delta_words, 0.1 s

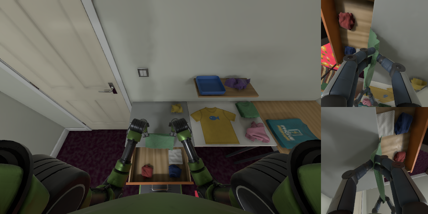R 89 792 305, -12 98 -13, -7 -14 -99, 0, tips 0 -7 146, 12 4 147, -12 3 147. L -106 792 301, 12 98 -13, -10 14 98, 0, tips 0 5 147, 12 -6 148, -12 -5 148. Base. Head 0 55. Camera 1760, 0 82 57, 100 0 0

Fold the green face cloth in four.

R down 15 away 33 tipnear 3 open 1t500513494i500490495m500490496 L left 1 down 14 away 33 tipnear 3t500484492i500514494m500515494 B500500500
